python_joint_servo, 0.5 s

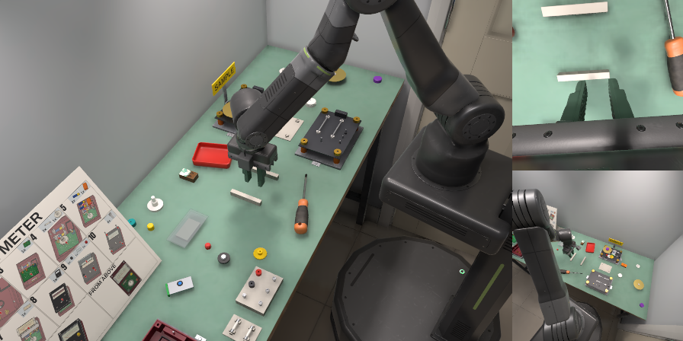R joints -48 45 93 0 42 127, 427 306 84, 0 0 -100, -98 -18 0, 27. Torso joints 492. Base. Camera -84 889 947, 45 -51 -73, -79 -61 -5
arm.servo_j([-0.831, 0.792, 1.621, -0.001, 0.732, 2.217])
arm.gripper.move(0.027)
torso.move(0.492)
base.move(0.000, 0.000, 0.000)

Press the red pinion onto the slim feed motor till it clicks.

arm.servo_j([-0.990, 0.944, 1.293, -0.006, 0.903, 2.367])
